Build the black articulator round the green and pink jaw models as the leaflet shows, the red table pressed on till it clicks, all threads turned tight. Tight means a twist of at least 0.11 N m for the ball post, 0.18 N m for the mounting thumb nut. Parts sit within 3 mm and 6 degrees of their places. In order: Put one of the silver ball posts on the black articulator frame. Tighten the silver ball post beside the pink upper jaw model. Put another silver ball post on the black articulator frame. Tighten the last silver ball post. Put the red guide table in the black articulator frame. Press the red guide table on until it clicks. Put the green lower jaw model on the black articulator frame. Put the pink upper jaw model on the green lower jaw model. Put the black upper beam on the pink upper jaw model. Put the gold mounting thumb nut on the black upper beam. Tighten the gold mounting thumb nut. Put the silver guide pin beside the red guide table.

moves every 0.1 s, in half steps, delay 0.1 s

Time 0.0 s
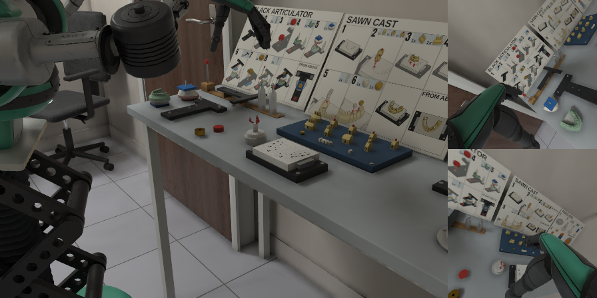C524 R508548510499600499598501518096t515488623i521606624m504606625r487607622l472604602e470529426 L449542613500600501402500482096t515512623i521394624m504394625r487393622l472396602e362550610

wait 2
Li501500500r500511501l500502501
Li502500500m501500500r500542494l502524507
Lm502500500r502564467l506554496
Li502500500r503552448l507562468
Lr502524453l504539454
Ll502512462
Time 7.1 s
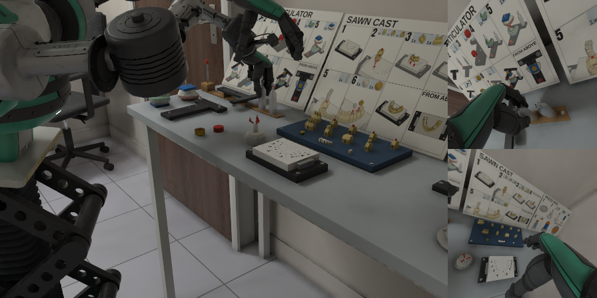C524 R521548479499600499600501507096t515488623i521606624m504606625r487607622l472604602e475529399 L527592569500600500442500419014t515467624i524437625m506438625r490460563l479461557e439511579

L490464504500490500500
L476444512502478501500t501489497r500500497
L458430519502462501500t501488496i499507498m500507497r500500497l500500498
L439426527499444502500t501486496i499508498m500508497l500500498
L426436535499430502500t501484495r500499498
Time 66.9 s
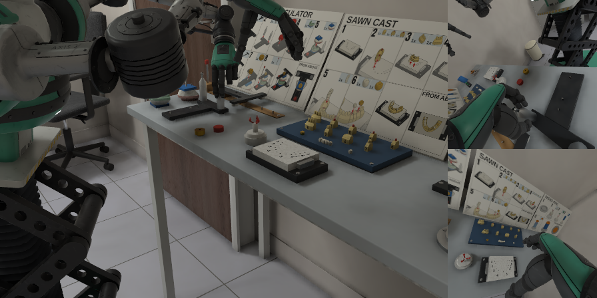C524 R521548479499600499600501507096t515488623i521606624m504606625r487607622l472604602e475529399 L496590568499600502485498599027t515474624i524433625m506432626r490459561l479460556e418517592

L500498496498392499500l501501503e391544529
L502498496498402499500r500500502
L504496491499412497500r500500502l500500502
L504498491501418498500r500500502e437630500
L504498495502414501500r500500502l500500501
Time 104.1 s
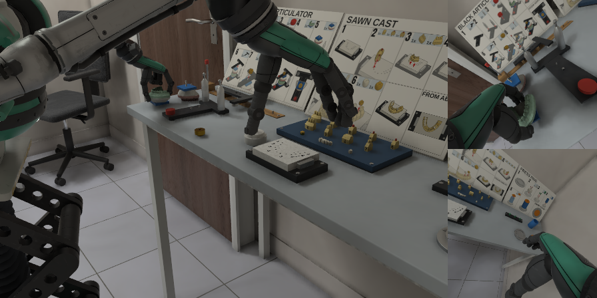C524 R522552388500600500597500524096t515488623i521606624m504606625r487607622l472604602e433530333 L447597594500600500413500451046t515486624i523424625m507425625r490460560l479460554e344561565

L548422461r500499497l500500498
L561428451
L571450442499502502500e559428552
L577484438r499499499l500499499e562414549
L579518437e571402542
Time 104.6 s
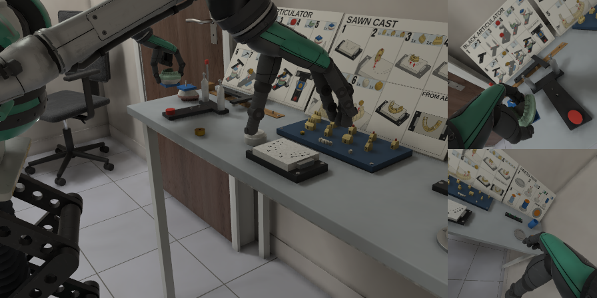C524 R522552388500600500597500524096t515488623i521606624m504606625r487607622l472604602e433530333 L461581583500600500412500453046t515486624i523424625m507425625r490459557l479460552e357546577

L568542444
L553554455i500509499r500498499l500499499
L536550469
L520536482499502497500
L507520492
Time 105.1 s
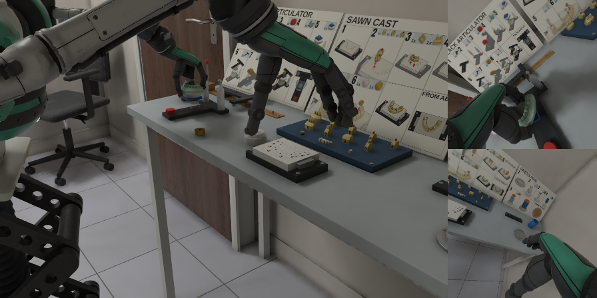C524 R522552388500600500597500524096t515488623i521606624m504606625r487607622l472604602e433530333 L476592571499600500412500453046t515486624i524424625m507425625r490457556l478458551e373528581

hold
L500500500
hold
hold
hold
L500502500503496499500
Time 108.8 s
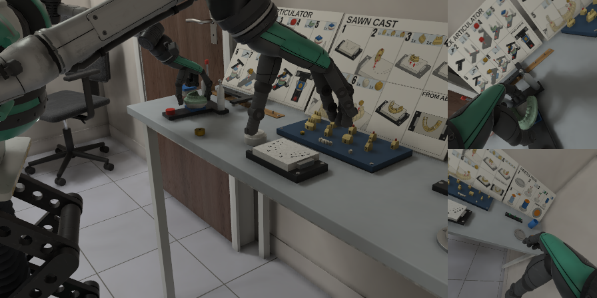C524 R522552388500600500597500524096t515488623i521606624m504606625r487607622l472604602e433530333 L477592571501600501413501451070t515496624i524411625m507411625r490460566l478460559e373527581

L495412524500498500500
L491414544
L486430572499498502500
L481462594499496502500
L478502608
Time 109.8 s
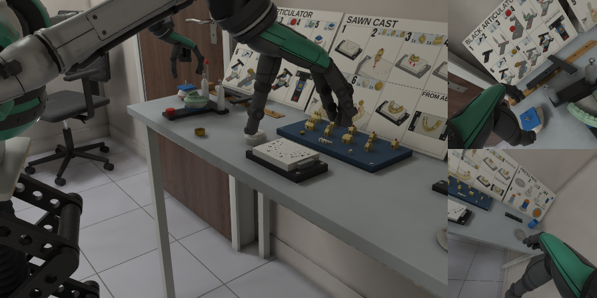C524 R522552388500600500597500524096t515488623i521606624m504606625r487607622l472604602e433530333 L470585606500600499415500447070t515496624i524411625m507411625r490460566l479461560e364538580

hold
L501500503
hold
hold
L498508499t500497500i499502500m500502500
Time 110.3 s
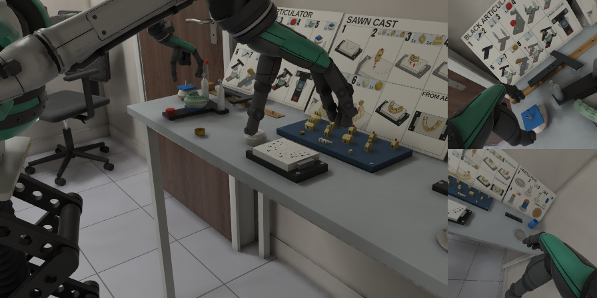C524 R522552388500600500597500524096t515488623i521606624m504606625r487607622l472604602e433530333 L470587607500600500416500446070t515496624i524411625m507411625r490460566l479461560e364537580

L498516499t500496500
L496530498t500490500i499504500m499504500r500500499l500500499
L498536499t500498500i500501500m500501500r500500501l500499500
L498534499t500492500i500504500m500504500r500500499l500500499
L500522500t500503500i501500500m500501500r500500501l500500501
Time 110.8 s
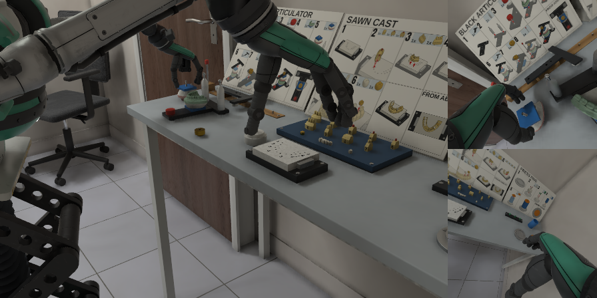C524 R522552388500600500597500524096t515488623i521606624m504606625r487607622l472604602e433530333 L469594607500600500416500446060t515489624i523415625m507414625r490460566l479461559e364538580

L500510500
Li500499500m500499500
hold
hold
Lt500494500i500505500m500505500
hold
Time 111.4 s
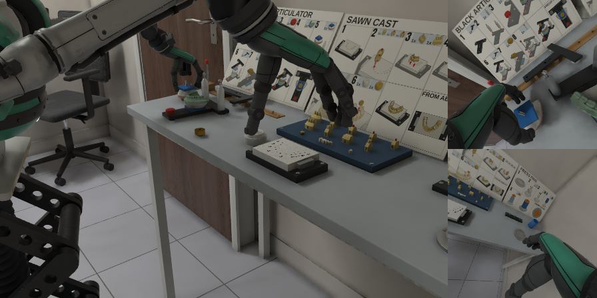C524 R522552388500600500597500524096t515488623i521606624m504606625r487607622l472604602e433530333 L469595607500600500416500446060t515491624i524416625m506416625r490460567l479461560e365538580

Li500505500m500505500
Lt500496500i500505500m500505500
Lt500496500i500505500m500505500
Lt500496500i500505500m500505500
Lt500501500i500505500m500505500
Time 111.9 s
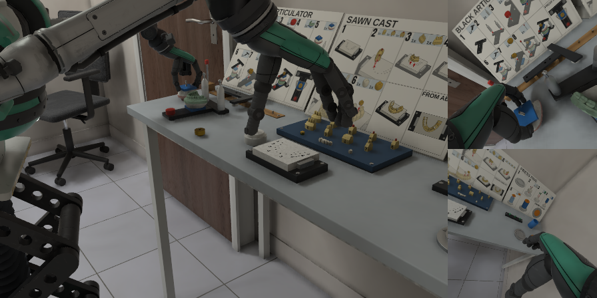C524 R522552388500600500597500524096t515488623i521606624m504606625r487607622l472604602e433530333 L469595607500600500416500446045t515484624i524424625m506424625r490460567l479461560e365538580

Li500505500m500505500
Lt500497500i500501500m500501500r500500499l500500499
Lt501488499i500502499m500502499r500500498l500500498
Lt501481497i499504499m500504498r500500497l501500497
Lt501481497i499507499m500507498r500500497
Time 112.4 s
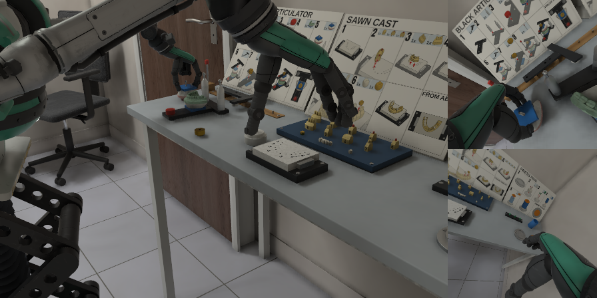C524 R522552388500600500597500524096t515488623i521606624m504606625r487607622l472604602e433530333 L469595607500600500416500446042t516482624i524425625m506425625r490460565l479461558e365538580

L500494500i499510499m500509498r500500497l501499497
L500486500m499510498r500500497
L500468500i499510498r500500497l500500498
L501446498r500500497l500500498
L502424490500502500500
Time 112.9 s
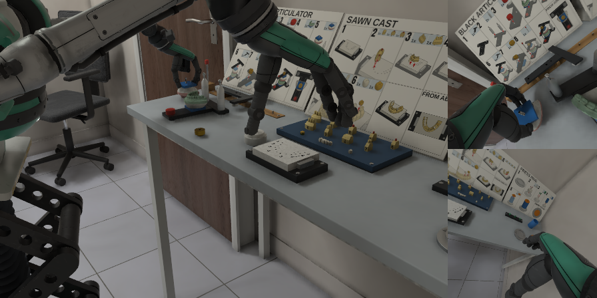C524 R522552388500600500597500524096t515488623i521606624m504606625r487607622l472604602e433530333 L469589607500600500416500446041t515482624i523426625m506426625r490460560l479460555e364538579

L506406481t501482496r500499497l500499498
L507402466500502500500
L511404451500504500500
L516426435r499499498l500499498
L520458420499506502500
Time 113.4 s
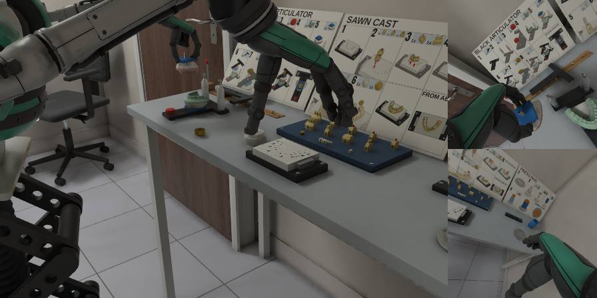C524 R522552388500600500597500524096t515488623i521606624m504606625r487607622l472604602e433530333 L471567597501600500415501448041t515482624i523426625m506426625r490459557l479459552e366535580

L521498407499506502500
L523528401500506500500r500498499
L520546409500506500500
L515548426
L510540450498502499500e516486504
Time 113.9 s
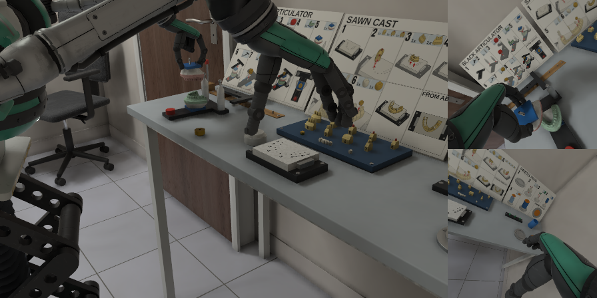C524 R522552388500600500597500524096t515488623i521606624m504606625r487607622l472604602e433530333 L476573575500600501412500452041t515482624i523426625m506426625r490457556l478459551e371527581

L505528472498502499500e509496504
L503516488e504504502
hold
hold
hold
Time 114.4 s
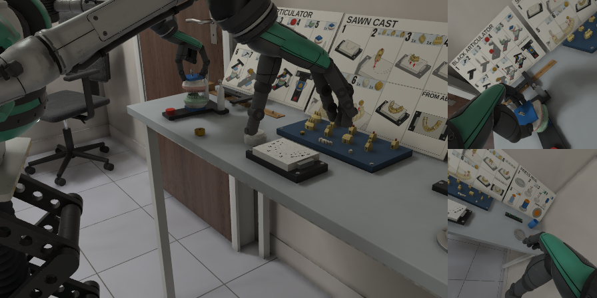C524 R522552388500600500597500524096t515488623i521606624m504606625r487607622l472604602e434530333 L477578571500600500412500453041t515482624i523426625m506426625r490457556l478459551e372527581

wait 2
L500504500502500501500
L501508498504500500500t500482497
L501510498
L501508498
L500506500
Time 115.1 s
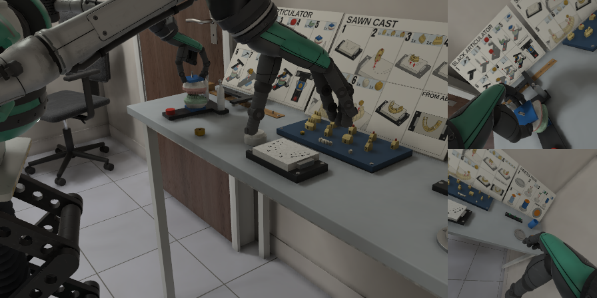C524 R522552388500600500597500524096t515488623i521606624m504606625r487607622l472604602e434530333 L478580571500600502412501453041t515482624i523427625m506426625r490457556l478459551e372526581

L500504500
L499504502
L500506500
L500498500
hold
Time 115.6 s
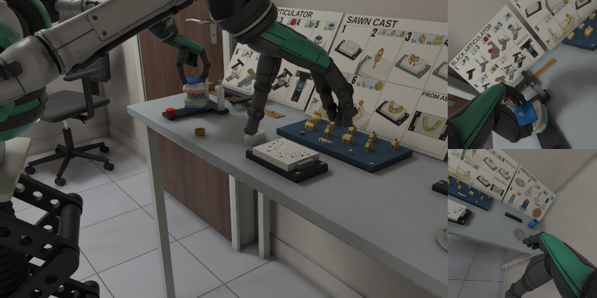C524 R522552388500600500597500524096t515488623i521606624m504606625r487607622l472604602e433530333 L478580571500600502412501453041t514482624i523427625m506426625r490457556l478459551e373526581

hold
hold
hold
hold
L500500500t501483497i500507499m500508498
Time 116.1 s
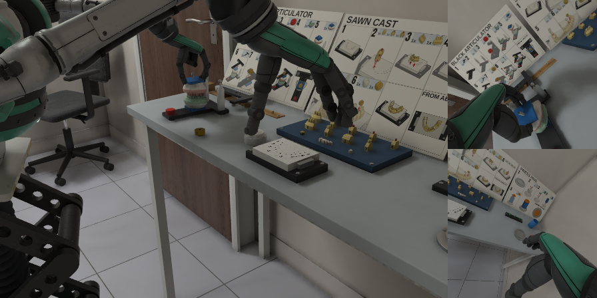C524 R522552388500600500597500524096t515488623i521606624m504606625r487607622l472604602e434530333 L478580571500600502412501453041t514482624i523427625m506426625r490457556l478459551e373526581

L498500499t501493499i500503500m500503499
Lt500501500i500499500m500499500
hold
Lt500502500i500499500m500499500
Lt500502500i500498500m500498500
Lt500504500i500496500m500496500
Lt500507500i500491500m500491500r500502504l500500503
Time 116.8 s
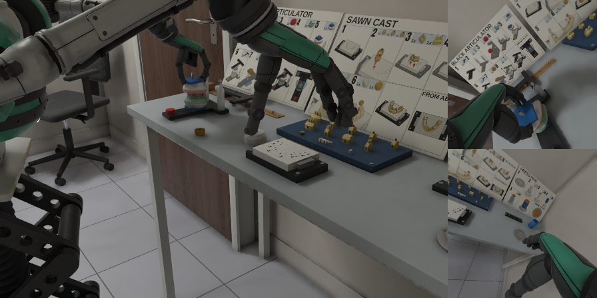C524 R522552388500600500597500524096t515488623i521606624m504606625r487607622l472604602e434530333 L478580571500600502412501453047t514485624i524424626m506423626r490457556l478459551e373526581

Li500493500m500493500l500501503
Lt501503500r500502507l501502506
Lr500500504l500501504
Lr500500502l500500503
Lr500500502l500500502
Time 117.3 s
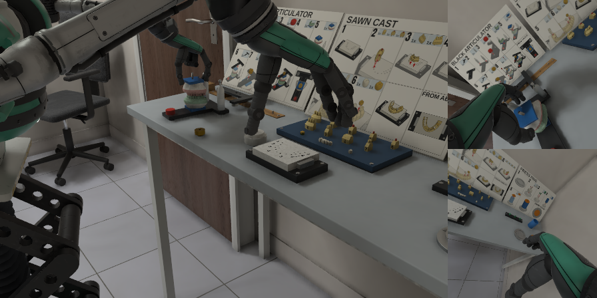C524 R522552388500600500597500524096t515488623i521606624m504606625r487607622l472604602e434530333 L478580571500600502412501453060t515491624i524416626m506416626r490459562l478460557e372526581

Lr500500502
L500498500
L500492500r500500502l501500501
L499482502
L507464505
L515448510r500501501l500501501
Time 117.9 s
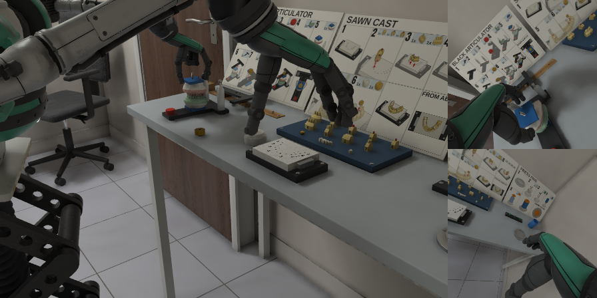C524 R522552388500600500597500524096t515488623i521606624m504606625r487607622l472604602e434530333 L477578571500600502412501453060t515491624i524416626m506416626r490459565l479460559e373526581

L534450522500498500500
L553466534499494502500
L572498546497492501500
L584530554498492499500
L587562557498492499500
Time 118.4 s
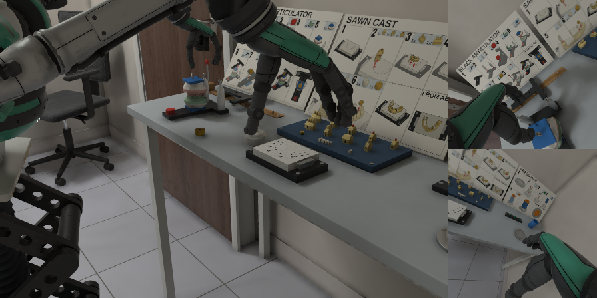C524 R522552388500600500597500524096t515488623i521606624m504606625r487607622l472604602e433530333 L490571579499600501414500450060t515491624i524416626m506416626r490460566l479461560e387512578

L585580556501490498500e603498479
L574582552501490498500
L562578545501492498500
L546558531
L527540519501498498500
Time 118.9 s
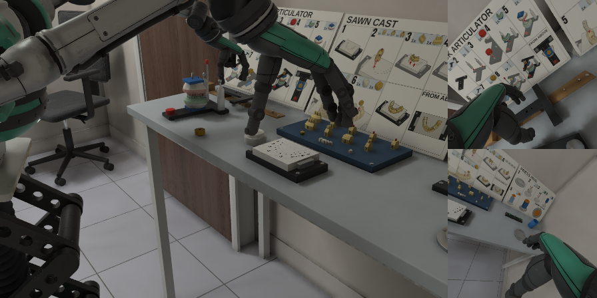C524 R522552388500600500597500524096t515488623i521606624m504606625r487607622l472604602e434530333 L509589591499600500417499444060t515491624i524416626m506416626r490460566l479461560e409514573

L511520509
hold
hold
L499500502
hold
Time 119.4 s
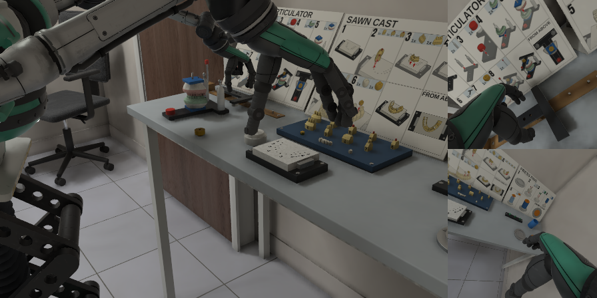C524 R522552388500600500597500524096t515488623i521606624m504606625r487607622l472604602e434530333 L512593592500600500417500444060t515491624i524416626m506416626r490460566l479461560e411515572

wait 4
L499498502
hold
hold
hold
L499502497t500496500i500504500m500504500
L502508496t500495500i500505500m500505500
L502518494t500495500m500505500
L502524494t500496500i500505500m500505500
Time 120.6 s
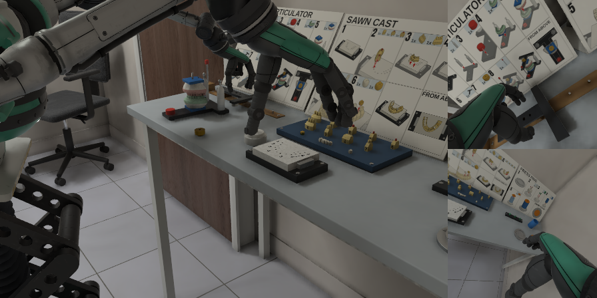C524 R522552388500600500597500524096t515488623i521606624m504606625r487607622l472604602e434530333 L512595592500600500417500444051t515487624i524421626m506420626r490460566l479461560e412516572

L502524496t499500500i500501500m500501500
L500516500t500495500i500503500m500503499r500500499l500500499
L497508501t500499500i500501500m500501500r500499500
Lt500496500i500503500m500503500r500500499
L500500500t500499500i500501500m501500500r500500501
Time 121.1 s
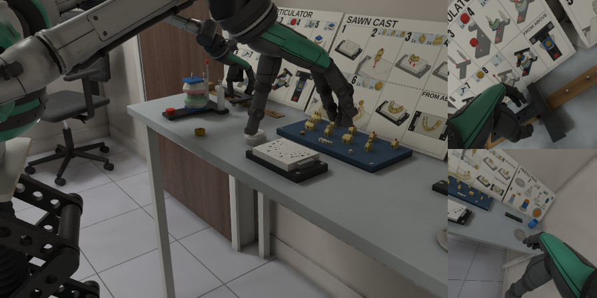C524 R522552388500600500597500524096t515488623i521606624m504606625r487607622l472604602e434530333 L512598592500600500417500444043t515483624i523424626m506424626r490460566l478461559e413517571

Li501500500l501500501
Li500499500m500499500
hold
Lt500497500i500504500m500503500
Lt500495500i500506500m500505500
Lt500495500m500505500
Lt500495500i500506500m500505500r500500499
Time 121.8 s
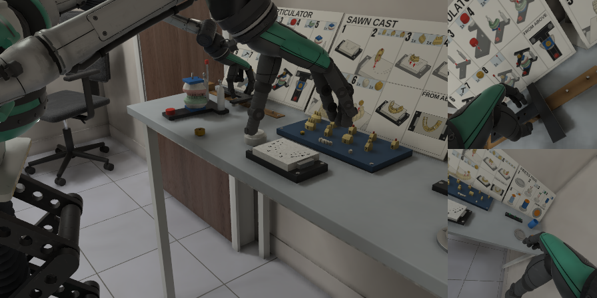C524 R522552388500600500597500524096t515488623i521606624m504606625r487607622l472604602e434530333 L512599592500600500417500444035t515478625i524429626m506428625r490460567l479461560e413517571

Lt500496500i500506500m500505500
Lt500496500i500506500m500505500
Lt500495500i500506500m500505500
Lt500501500i500501500m500505500
Lt500501500m500505500
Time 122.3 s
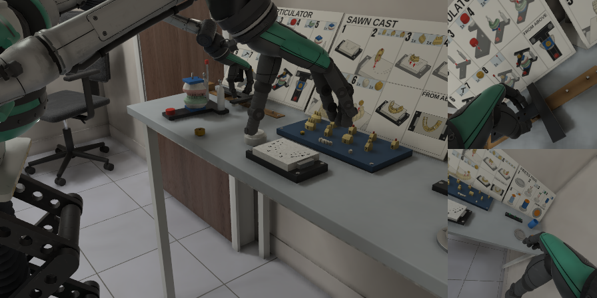C524 R522552388500600500597500524096t515488623i521606624m504606625r487607622l472604602e434530333 L513598592500600500417500444026t515476625i524435626m506435626r490460566l479461560e413517571

Lt500494499i499504499m500502499
Lt501486497i499507498m500503498r500500498l500499498
Lt501480495i499510497m500505497r500500497l500500497
L498498499t501480494i499510497m499507497
L498490499m499508497r500500497l501500497
L498476499500496500500t502482495i498510497r500500497
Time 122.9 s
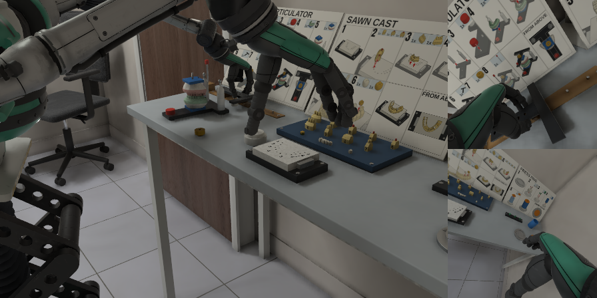C524 R522552388500600500597500524096t515488623i521606624m504606625r487607622l472604602e434530333 L512598592500600500417500444023t515473624i524436626m506435625r490460563l479461557e413517571

L491452494500486500500l501499497
L481428488500474500500r500500497
L468410478500456500500
L454404469500440500500r500499497l500500498
L444412462499426502500
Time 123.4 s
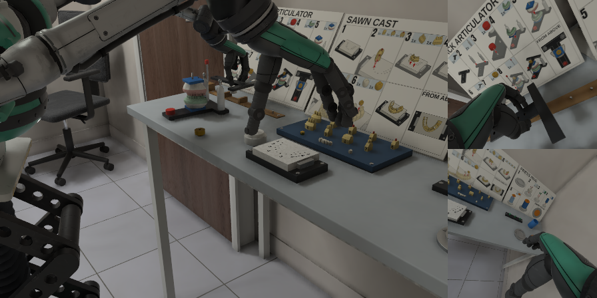C524 R522552388500600500597500524096t515488623i521606624m504606625r487607622l472604602e434530333 L509586590500600500428500430023t515474624i523436626m506435625r491460559l479460554e409510572

L439426460498416504500
L436448461500410504500t503482495r499499498l500499499
L434464460500410504500
L432478460500410504500
L436486461500414504500i499511497r500498499l500499499
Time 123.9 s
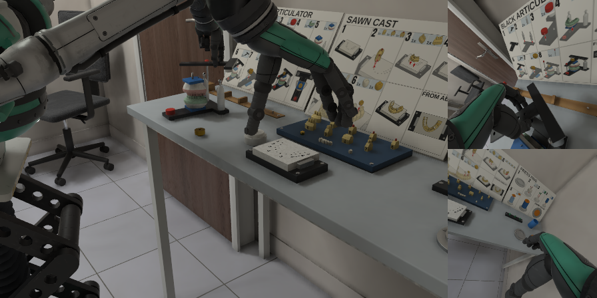C524 R522552388500600500597500524096t515488623i521606624m504606625r487607622l472604602e434530333 L492569579501600500499500400023t515474624i523436626m506436625r490459556l479459552e409498566

L446498467500428504500
L460510475501446503500
L476514486499468502500
L488514493499484502500
hold
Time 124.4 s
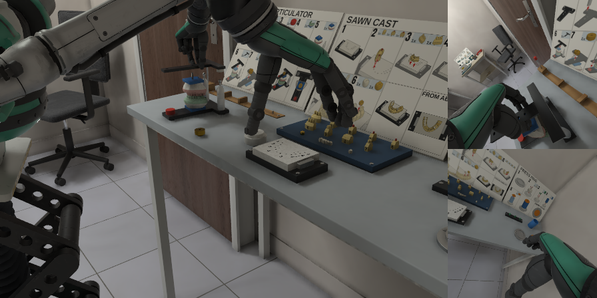C524 R522552388500600500597500524096t515488623i521606624m504606625r487607622l472604602e434530333 L481570573501600500546500411023t515474624i524436626m506436625r490457556l478458551e412497564

hold
hold
L498500499
L498504499501500498500
L498506499504500495500
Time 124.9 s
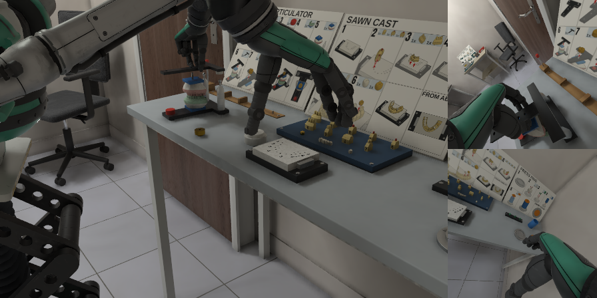C524 R522552388500600500597500524096t515488623i521606624m504606625r487607622l472604602e434530333 L481572573500600501547500412023t515474624i524436626m506436625r490457556l478458551e413497564

L498508499
L499508497
L498510499
L500508500
L500508500
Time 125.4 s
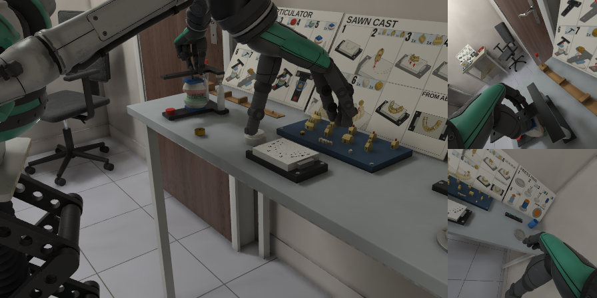C524 R522552388500600500597500524096t515488623i521606624m504606625r487607622l472604602e434530333 L481574573502600502547501412023t515474624i524436626m506436625r490457556l478458551e413498564

L500508500
L500510500
L500510500
L500508500
L498506499
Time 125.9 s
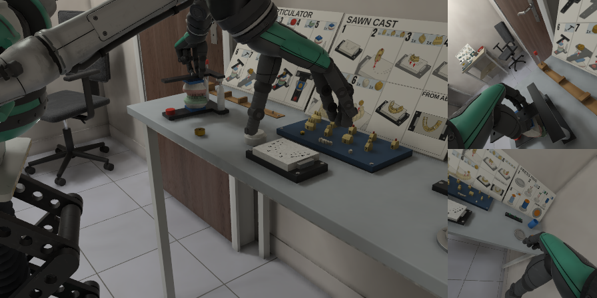C524 R522552388500600500597500524096t515488623i521606624m504606625r487607622l472604602e434530333 L481577573502600502547501412023t515474624i524436626m506436625r490457556l478458551e414499564

L498504499
L500498500
L500498500
hold
hold
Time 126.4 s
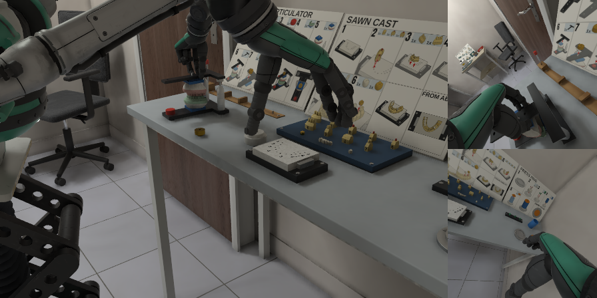C524 R522552388500600500597500524096t515488623i521606624m504606625r487607622l472604602e434530333 L481577573502600502547501412023t515474624i524436626m506436625r490457556l478458551e414499564

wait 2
Lt501483496i498510497m500506498
Lt500493499i499505499m500503499
Lt500501500i500499500m500499500
hold
Lt500501500i500498500m500498500
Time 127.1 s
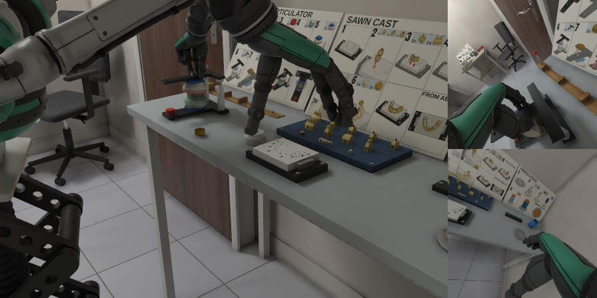C524 R522552388500600500597500524096t515488623i521606624m504606625r487607622l472604602e434530333 L481577573502600502547501412026t515475625i524435626m506435625r490457556l478458551e414499564

Lt500502500i500498500m500498500
Lt500504500i500496500m500496500
L498500499t500508500i500489500m500491500r500502504l500501504
Lt500506500r500501504l500501503
Lm500494500r500502507l501502506
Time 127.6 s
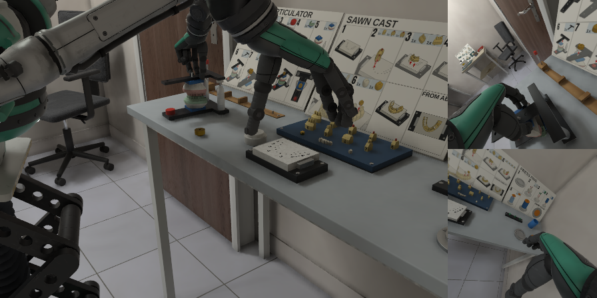C524 R522552388500600500597500524096t515488623i521606624m504606625r487607622l472604602e434530333 L481577573502600502547501412042t515482625i524425626m506426625r490458559l478459554e414499564

Li500498500l500500503
Lr500500504l500500503
Lr500500502l500500502
Lt500499500r500500502
L500498500
L500492500r500500502l500500501
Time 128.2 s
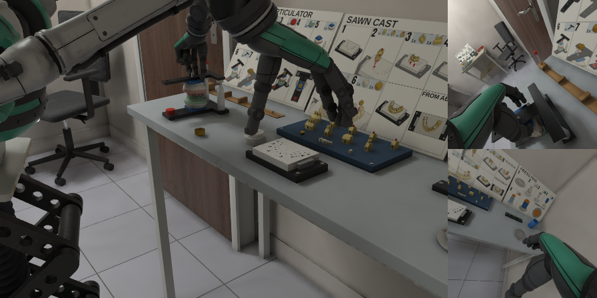C524 R522552388500600500597500524096t515488623i521606624m504606625r487607622l472604602e434530333 L481577573502600502547501412044t515483625i524423626m506424625r490459565l478460558e414499564

L501484498
L500470489500508500500
L501460477500520500500l501501501
L504464454502540501500
L502478432501560503500r500501500
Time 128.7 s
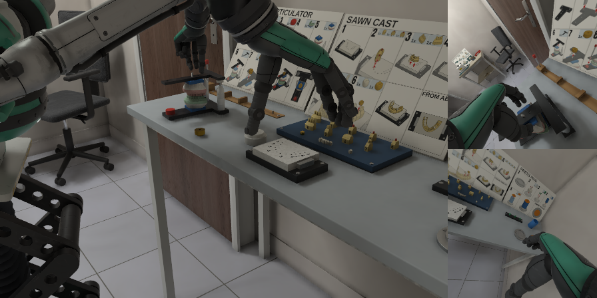C524 R522552388500600500597500524096t515488623i521606624m504606625r487607622l472604602e434530333 L481570570502600502539501408044t515482625i524423626m506424625r490459566l479461560e412497564

L503502413499574502500
L504522405499582502500e482514518
L504540400499586502500e489524521
L504552400497588501500e496522516
L505562403497586501500e506516507
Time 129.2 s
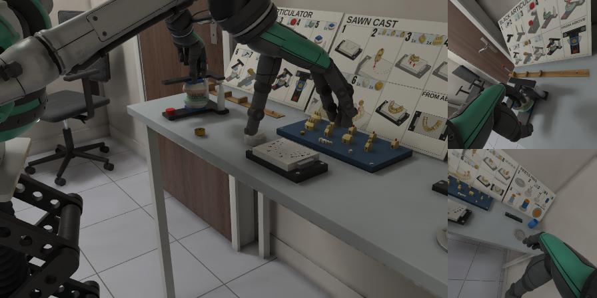C524 R522552388500600500597500524096t515488623i521606624m504606625r487607622l472604602e434530333 L482576544501600502464502407044t515482625i524423626m506424625r490460566l479461560e408497566

L503570406497580501500
L503574419497570501500
L501572434496558498500
L501558455496540498500
L500540474498524499500
